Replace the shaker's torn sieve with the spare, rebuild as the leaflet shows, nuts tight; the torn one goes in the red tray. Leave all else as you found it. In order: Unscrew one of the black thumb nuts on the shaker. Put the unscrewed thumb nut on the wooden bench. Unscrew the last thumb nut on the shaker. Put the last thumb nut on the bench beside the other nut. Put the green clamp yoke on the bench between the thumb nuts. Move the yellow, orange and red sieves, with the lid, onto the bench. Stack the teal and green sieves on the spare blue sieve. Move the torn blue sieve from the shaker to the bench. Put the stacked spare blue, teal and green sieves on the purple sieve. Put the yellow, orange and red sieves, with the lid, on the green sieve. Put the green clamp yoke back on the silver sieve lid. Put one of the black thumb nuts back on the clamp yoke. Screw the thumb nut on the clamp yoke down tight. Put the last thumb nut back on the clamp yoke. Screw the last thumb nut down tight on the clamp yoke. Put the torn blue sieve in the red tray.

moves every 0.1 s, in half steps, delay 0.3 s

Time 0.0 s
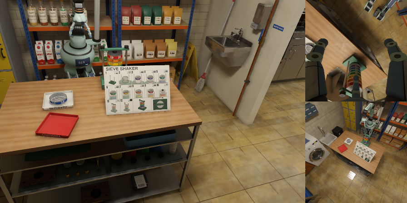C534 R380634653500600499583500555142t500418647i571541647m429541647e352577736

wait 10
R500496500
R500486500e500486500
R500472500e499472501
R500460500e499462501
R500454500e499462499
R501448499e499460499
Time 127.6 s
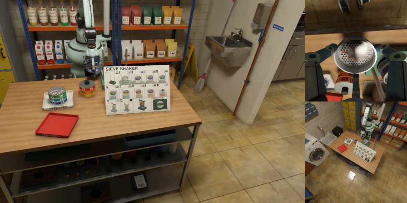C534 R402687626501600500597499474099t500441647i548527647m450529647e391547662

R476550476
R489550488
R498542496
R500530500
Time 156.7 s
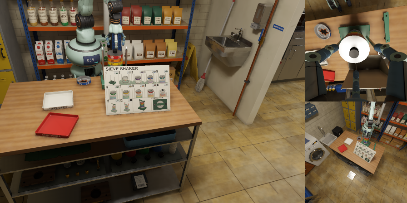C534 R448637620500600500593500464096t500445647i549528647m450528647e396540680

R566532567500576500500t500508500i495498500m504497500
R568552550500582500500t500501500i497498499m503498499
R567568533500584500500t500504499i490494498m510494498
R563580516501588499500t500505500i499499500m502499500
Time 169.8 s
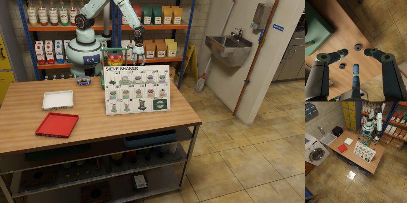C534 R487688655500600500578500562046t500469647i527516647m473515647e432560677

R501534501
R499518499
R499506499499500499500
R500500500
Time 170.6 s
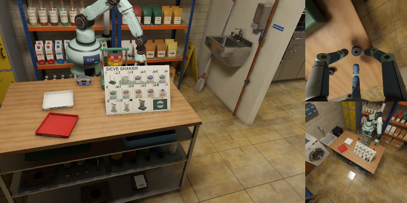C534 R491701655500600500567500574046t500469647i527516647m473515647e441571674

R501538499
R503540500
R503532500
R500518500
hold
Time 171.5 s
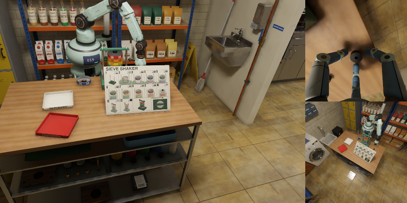C534 R491710655500600500567500574046t500469647i527516647m473515647e444577672

Rt500506500i495497500m505497500
hold
Rt500506500i495497500m505497500
Rt500506500i495497500m505497500
Rt500506500i495497500m505497500
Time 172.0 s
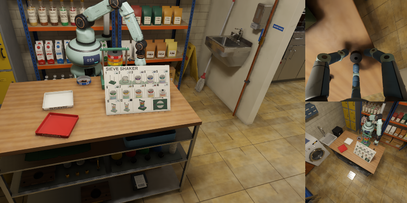C534 R491710655500600500567500574041t500472647i525514647m475514647e444577672

Rt500506500i495497500m505497500
Rt500503498i496498498m504498498
Rt500508496i490494495m510494495
Rt500512494i484491491m516491491
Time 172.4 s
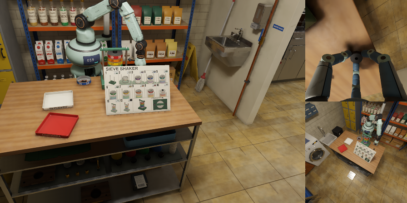C534 R491710655500600500567500574029t500478647i520512647m480511647e444577672

Rt500514494i483490491m517490491
Rt500513494m517491491
hold
hold
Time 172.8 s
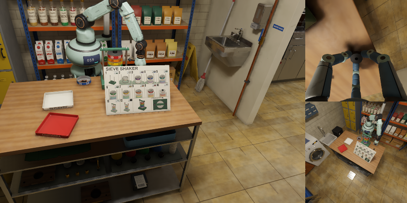C534 R491710655500600500567500574026t500480646i519511646m481510646e444577672

R497480497
R491458498500498500500
R481442497500494500500
R471432496500488500500
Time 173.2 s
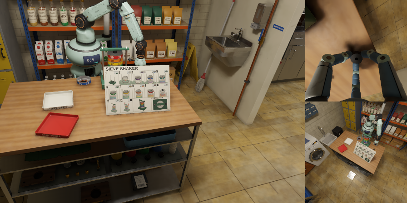C534 R491710655500600500567500574026t500480646i519511646m481510646e444577672

R464422492500484500500
R458414490501482501500
R454410488501480501500
R453412487499478501500
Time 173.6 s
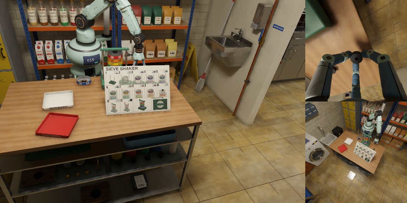C534 R486696654501600500562500578026t500480646i519511646m481510646e438567674

R452412484500476503500
R452412481501474501500
R452414476501472501500
R450416474501472501500
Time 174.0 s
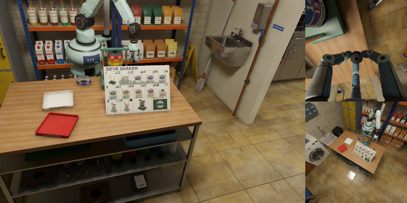C534 R476677651501600499549500587026t500480646i519511646m481510646e423554677

R450416472499472501500m518492491
R450418469499472501500
R448420465501470501500
R448422459501470501500
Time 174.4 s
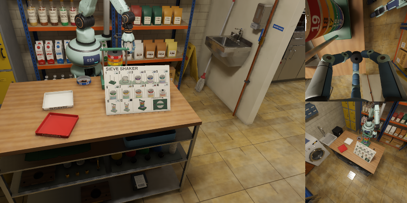C534 R465658646501600500530500595026t500480646i519511646m481510646e408544682

R448428453500472503500
R446430449499474501500
R443436446500474500500
R440444444501476501500
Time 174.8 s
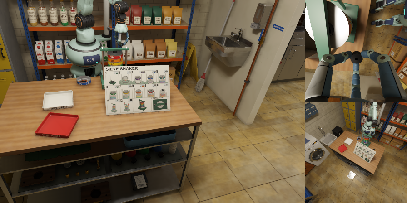C534 R453640638501600500508500600026t500480646i519511646m482511646e395538686

R440456438499478501500
R441468434499480501500
R444486439499484501500
R452504446499488501500
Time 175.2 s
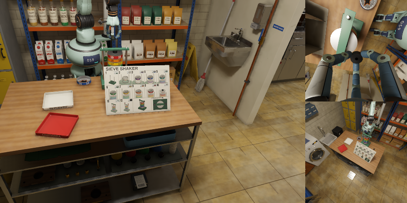C534 R440627626501600500489500599026t500480646i519511646m482511646e388536689

R462520458499490501500
R474530472499492501500
R488534487
R497532495
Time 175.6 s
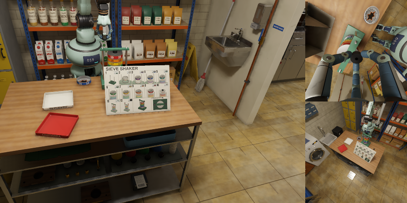C534 R428625614501600500477500597026t500480646i519511646m482511646e387537686

R500518500500500500500
hold
R500500500
hold
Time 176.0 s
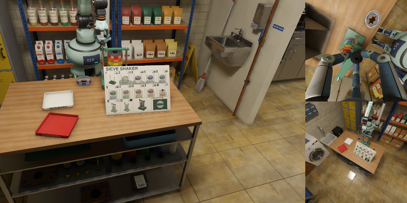C534 R426632611500600500475500597026t500480646i519511646m482511646e388538682

hold
R500502500
R500506500
R500510500
R500510500
R500510500
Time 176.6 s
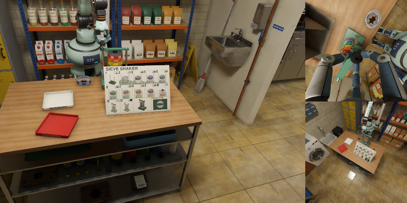C534 R426632611500600500475500597026t500480646i519511646m482511646e388538682

R500512500
R500512500
R500512500
R500510500
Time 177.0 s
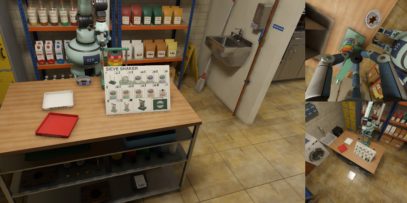C534 R426634611500600500475500597026t500480646i519511646m482511646e388538681

R500508500
hold
hold
R499502501500546500500
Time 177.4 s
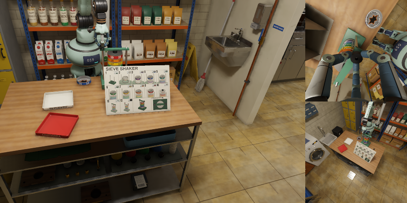C534 R426637611500600500475500597026t500480646i519511646m482511646e389538680

R499502501500592500500
R497502500500608500500
R497502500500610503500
R499502501500612503500
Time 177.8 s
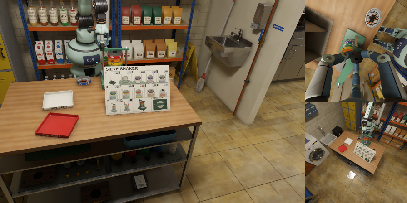C534 R426637611500600500489500599026t500480646i519511646m482511646e389538680

R499502501500610500500
R499502501500610500500
R499502501500610500500
R500502503500608500500
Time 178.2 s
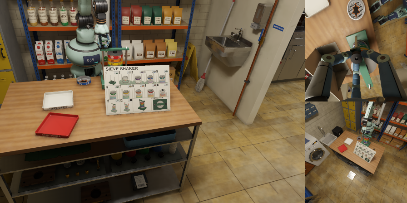C534 R426637611500600500565500576026t500480646i519511646m482511646e389538680

R500502503500610500500
R500502503501610501500
R501502501501610501500
R501502501500608500500
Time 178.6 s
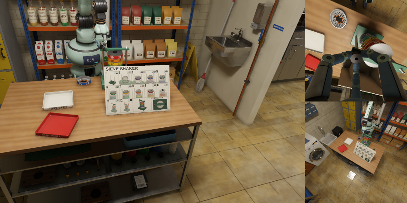C534 R426637611500600500600500503026t500480646i519511646m482511646e389538680

R501502501500610500500
R501502501500610500500
R501502501499610501500
R501502501500610500500
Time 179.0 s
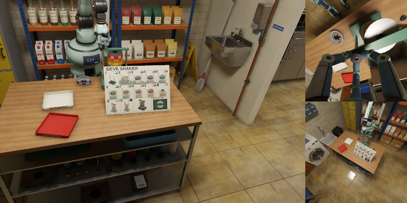C534 R426637611500600500569500428026t500480646i519511646m482511646e389538680

R503502500500608500500
R503502500501610501500t500512495i483492491m516490491
R501502499500610500500
R501502499500610500500
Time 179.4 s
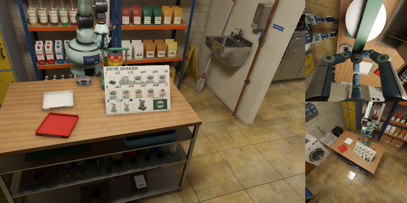C534 R426637611500600500493500400026t500480646i519511646m482511646e389538680

R501502499500608500500
R501502499499612501500
R500502500499608501500
R500502500500606500500
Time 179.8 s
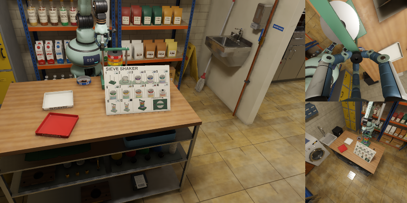C534 R426637611500600500422500438026t500480646i519511646m481510646e389538680

R500502497500610500500
R499502499500608500500
R499502499499604501500
R500502500501564501500i484491492m518492491
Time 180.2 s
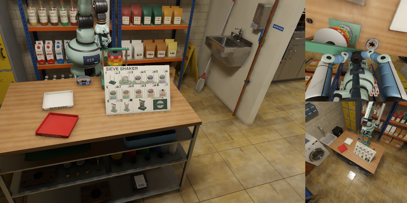C534 R426637611500600500402500517026t500480646i519511646m481510646e389538680

R500502500501522501500
hold
hold
R500502500500498500500t500509496i488493494m513493494
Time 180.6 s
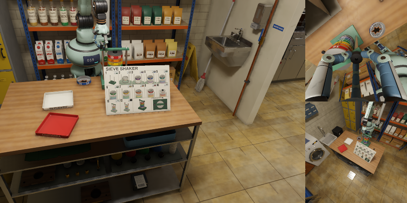C534 R426638611500600500435500576026t500480646i519511646m481510646e389539680

R500502500500494500500t500503499i496498498m505498498
R497502500500490500500t500499500i501500500m499501500
R497502500500480500500t500497500i502501500m497502500
R499502501500442500500t500495500i504502500m496503500
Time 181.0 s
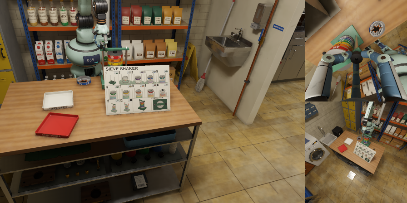C534 R426638611500600500435500576026t500480646i519511646m482511646e389539680

R500500500500402500500m497502500
R500498500501386499500t500497500i502501500
R500498500501386499500t500498500
R500500500500384500500
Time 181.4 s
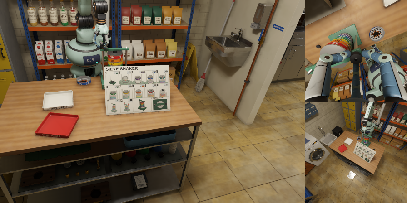C534 R426638611500600500414500551034t500475646i522513646m478513646e389539680

R500500500500386500500
R500500500501384499500i501500500
R500498500501388499500
R500498500501384499500
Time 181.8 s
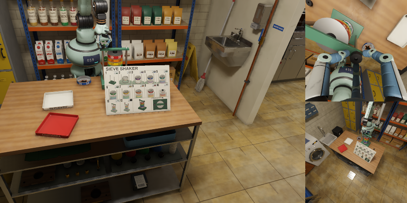C534 R426638611499600500406499465037t500473646i523513646m477514646e389538680

R500500500501382499500
R500500500500382500500
R500500500500384500500m499500500
R500500500501384499500
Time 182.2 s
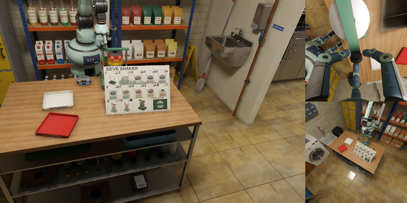C534 R426637611500600500467500406038t500473646i524513646m477514646e389538680

R500500500501386499500
R500498500500386500500
R500498500500384500500
R500500500501382499500
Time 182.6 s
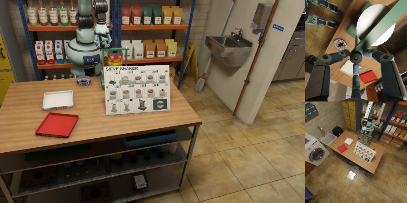C534 R426637611500600500552500415038t500473646i524513646m476514646e389538680

R500500500501384499500
R500500500500384500500
R500500500500382500500
R500500500500384500500
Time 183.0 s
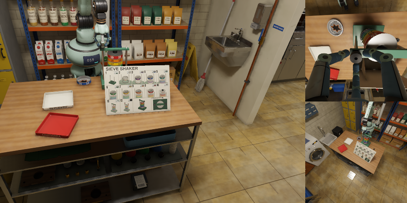C534 R426637611500600500599500486039t500473646i524513646m476514646e389538680

R500498500500386500500
R500498500501384499500
R500500500501386499500
R500500500499386499500
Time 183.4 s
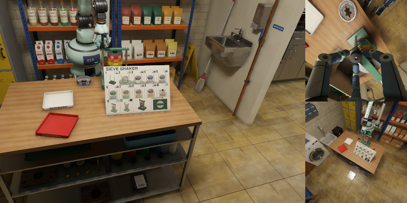C534 R426637611500600500573500569039t500473646i524513646m476514646e389538680

R500500500499392499500
R500500500500432500500
R500500500500478500500
hold
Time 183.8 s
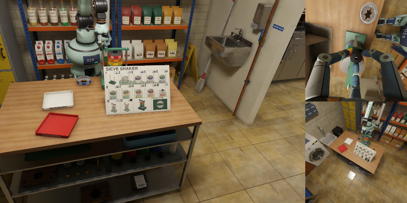C534 R426637611500600500494500600039t500473646i524513646m476514646e389538680

hold
R500500500500502500500t500505500i497499500m504498500
R500500500500504500500
R500500500500510500500t500505500m504498500
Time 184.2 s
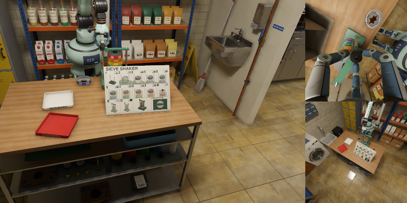C534 R426637611500600500475500597039t500473646i524513646m476514646e389538680

R500500500500520500500t500505500i497498500m504498500
R500500500500556500500t500499500i497498501m504498500
R500500500501594501500t500499500i497498501m502499500
R497500500501612501500t500505498i497499498m504497498
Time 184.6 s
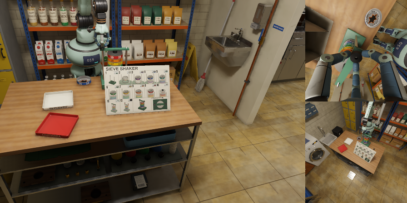C534 R426637611500600500481500598031t500478647i521512646m480512646e389538680

R499500499499618501500t500511496i491495495m510494495
R500500500499616501500t500515494i486492492m516490491
R500500500500614500500i485492492m516489491
R500500500500616500500
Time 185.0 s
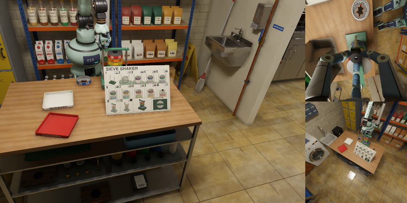C534 R426637611500600500550500587028t500478647i519511646m481512647e389538680

R500500500500616500500m514489492
R500500500500614500500
R500498500500616500500i486493493
R500498500500616500500
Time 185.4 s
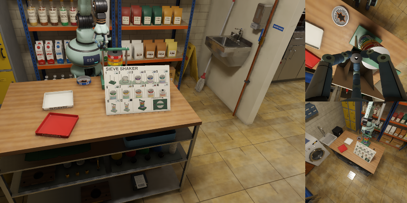C534 R426637611500600500599500517026t500480646i519510645m483512646e389538680

R500500500500616500500
R500500500500616500500
R500498500501616501500
R500498500500616503500
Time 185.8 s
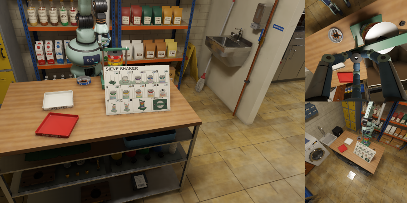C534 R426637611500600500575500434026t500480646i519510645m483512646e389538680

R500500500499614501500i485494493
R500500500497616500500
R500498500500616500500
R500500500500618500500
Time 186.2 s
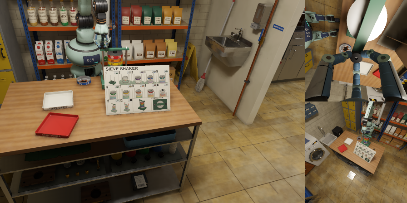C534 R426637611499600500497500400026t500480646i519510645m483512646e389538680

R499500499499618501500
R499498499499618501500
R500500500500614500500
R500500500500614500500
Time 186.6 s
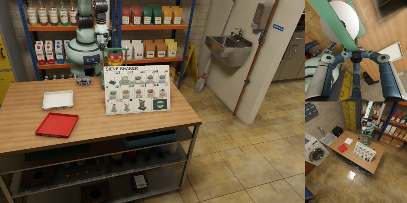C534 R426637611500600500420500440025t500480646i518511645m483512646e389538680

R499498499499616501500
R500500500499616501500t500513494i486494494m515489492
R499500501499608501500
R499498501500570500500
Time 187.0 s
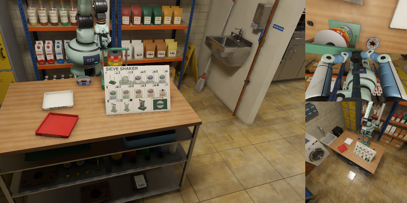C534 R426637611500600500403500523025t500480646i518511645m482512646e389538680

hold
hold
hold
R500500500t500507497i493497497m508494496
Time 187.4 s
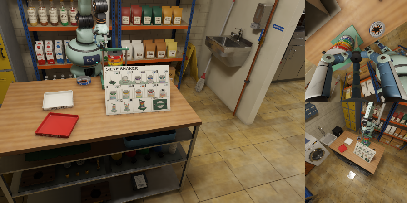C534 R426637611500600500435500576025t500480646i518511646m482511646e389538680

R500500500500496500500t500501500i499500500m501500500
R500498500500492500500t500498500i502501500m498501500
R500500500500480500500t500496500i504502500m497502500
R500500500500442500500t500496500m497502500
R500500500500406500500t500497500
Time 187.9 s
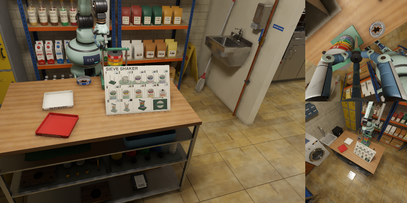C534 R426637611500600500433500575028t500479647i519512646m481512647e389538680

R500500500500390500500t500497500m498501500
R500500500500386500500i501500501m498500500
R500500500501384499500
R500500500501384499500
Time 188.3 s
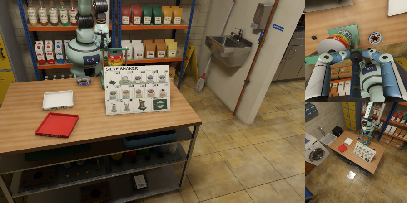C534 R426637611500600500405500531035t500474647i522513646m478514647e389538680

R500500500500384500500i501500500
R500500500500388500500
R500500500501384499500
R500500500501386499500
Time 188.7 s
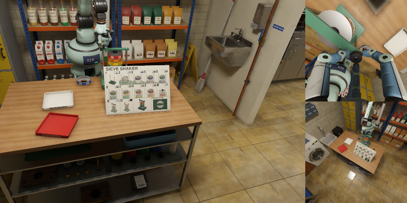C534 R426637611500600500416500446038t500473647i523513647m477514647e389538680

R500500500500384500500
R500500500500386500500
R500500500500386500500
R500500500501384499500
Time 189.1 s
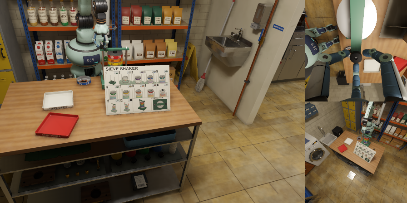C534 R426637611500600500488500401038t500473647i524513647m477514647e389538680

R500500500501386499500
R500500500500384500500
R500500500500386500500
R500500500500386500500
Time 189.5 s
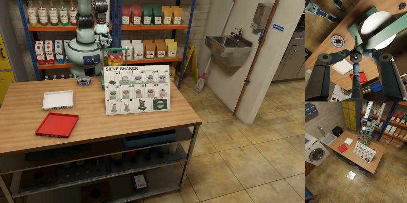C534 R426637611500600500570500428038t500473647i524513647m477514647e389538680

R500500500500384500500
R500500500501384499500
R500500500501382499500
R500500500500384500500
